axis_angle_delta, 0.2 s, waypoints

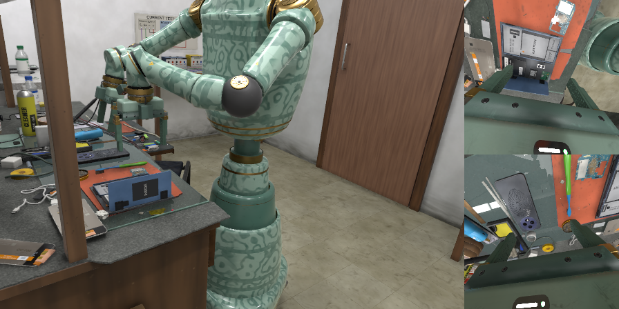R 454 -177 135, 25 1 -97, -1 100 1, 110. L 429 82 144, 0 1 -100, -100 0 0, 110. Base. Camera 737 920 450, -55 -76 -35, -82 57 6

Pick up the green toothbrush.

right position: 0.2 -0.1 -2.4; rotation: -0.04 0.98 -0.20 0.8
left position: 0.1 0.2 -2.4; rotation: -0.83 0.56 0.00 0.2
base: 0.0 0.0 0.0
